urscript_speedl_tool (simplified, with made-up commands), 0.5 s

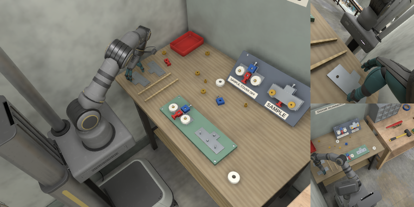R -247 852 892, 0 100 -1, -76 0 -65, 72, tips 12 -3 105, 18 82 106, 3 81 105. Base. Camera 891, -13 77 62, 99 17 0

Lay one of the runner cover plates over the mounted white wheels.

speedl(in_tool([0.002, 0.002, 0.002, 0.00, 0.00, 0.00]), a=5)
rq_move(26)
set_thumb([0.000, 0.000, 0.000])
set_index([0.000, 0.000, 0.000])
set_middle([0.000, 0.000, 0.000])
set_base([0.000, 0.000, 0.000])
